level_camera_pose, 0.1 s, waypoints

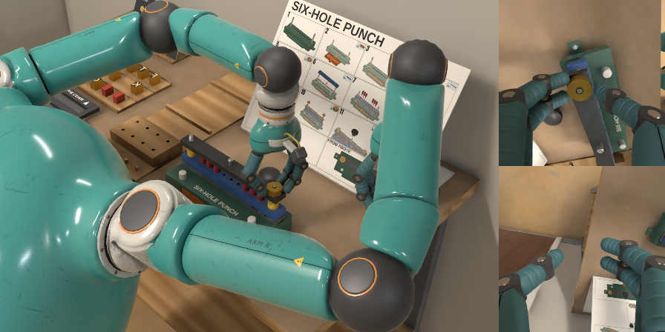R 215 696 758, 0 100 0, -86 0 50, 40, tips 0 -29 146, 12 28 146, -12 28 146. L 46 796 915, 0 100 0, -89 0 -45, 26, tips 0 22 145, 12 -21 146, -12 -21 146. Base. Camera 909, 0 64 77, 100 -1 0
R554674440500600500414500550040t500500500i500500500m500500500 L512699479500600500411500455026t500500500i500500500m500500500 B500500500

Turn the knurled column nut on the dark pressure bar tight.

R554674440500600500414500551040 L512699479500600500411500455033t500503500i500497500m500495500 B499500500
